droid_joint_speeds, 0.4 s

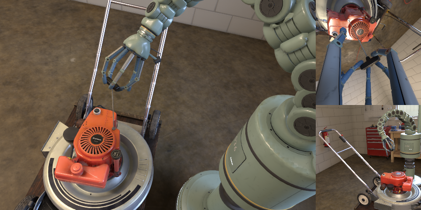R joints 30 19 5 17 45 21 -118, 610 -109 917, 40 58 -71, 41 58 70, 96, tips 0 -110 189, 22 -7 192, 16 21 192, -15 21 192, -22 -7 192. Torso joints 125. Camera 424 445 1512, 2 -65 -76, -98 -17 12

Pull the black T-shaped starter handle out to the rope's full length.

[0.02, -0.05, -0.02, -0.01, -0.05, 0.04, 0.15, 0.56, 0.000, 0.000, 0.000, -0.008, 0.003, -0.002, -0.003, -0.004, -0.002, 0.003, -0.003, -0.003, 0.010, 0.005, -0.002, 0.000]
